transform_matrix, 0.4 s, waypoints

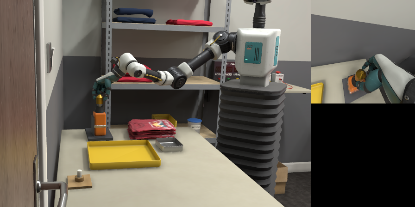R 552 -618 200, 36 1 -93, 3 -100 0, 27, tips 15 17 124, 15 76 125, 6 43 74, -10 40 66, -21 39 59. Base. Camera 1970 397 539, -88 -44 -20, -46 89 4
matrix: 0.932 0.034 0.361 0.552 0.033 -0.999 0.010 -0.618 0.361 0.002 -0.933 0.200; gripper: 0.027; thumb: 0.015 0.017 0.124; index: 0.015 0.076 0.125; middle: 0.006 0.043 0.074; ring: -0.010 0.040 0.066; little: -0.021 0.039 0.059
base: 0.000 0.000 0.000

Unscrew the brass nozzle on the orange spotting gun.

matrix: 0.723 -0.578 0.378 0.553 -0.514 -0.816 -0.265 -0.615 0.462 -0.002 -0.887 0.199; thumb: 0.015 0.018 0.124; index: 0.015 0.075 0.125; middle: 0.006 0.043 0.073; little: -0.022 0.039 0.059
